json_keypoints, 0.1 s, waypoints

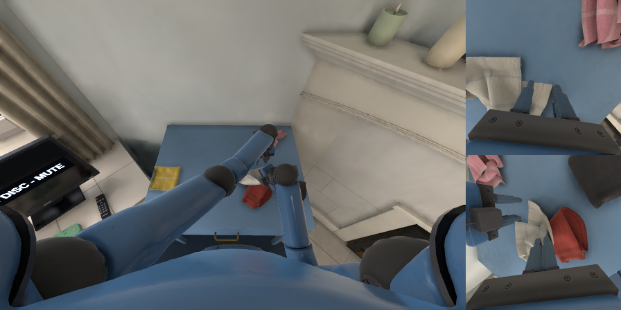R 443 -135 288, 39 16 -91, -76 -51 -41, 5. L 570 -145 229, 1 0 -100, 22 -98 0, 38. Base. Head 0 56. Camera 102 0 987, 56 0 -83, 0 -100 0
{"right": {"points": [396.1, -153.7, 397.2, 452.1, -128.7, 293.3, 433.3, -141.4, 283.1]}, "left": {"points": [568.8, -145.2, 349.0, 576.0, -173.7, 229.1, 563.4, -116.9, 228.9]}, "base": [0.0, 0.0, 0.000], "head": [0.000, 0.981]}

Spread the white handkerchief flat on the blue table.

{"right": {"points": [390.4, -162.8, 392.5, 449.5, -131.5, 292.4, 435.2, -142.3, 282.6]}, "left": {"points": [556.5, -153.9, 335.6, 563.2, -182.7, 215.7, 549.9, -126.0, 215.5]}, "base": [0.1, -0.2, 0.000], "head": [0.001, 0.992]}
